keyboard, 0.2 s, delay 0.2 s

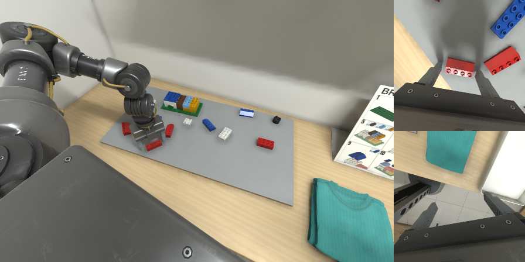R 486 321 -70, 0 100 0, 100 0 10, 110. L -177 569 396, 0 100 0, 87 0 50, 79. Base. Head 32 51. Camera 605, 0 78 63, 100 0 0

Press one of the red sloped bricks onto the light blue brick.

L> x27
